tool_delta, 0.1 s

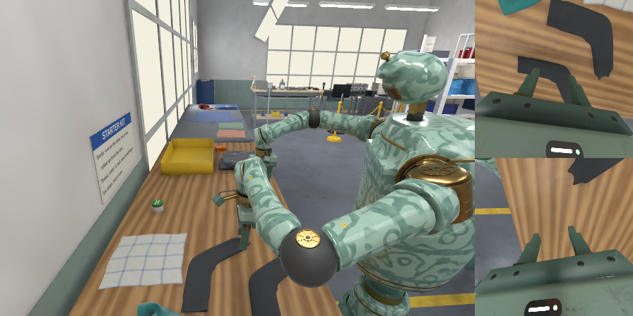R 115 492 1001, -1 100 0, -96 -1 -29, 55. L 27 487 613, -8 100 -2, -7 1 100, 55. Base. Camera 1518, 1 36 93, 100 -2 0

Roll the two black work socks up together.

R504505503500500499500 L505499504
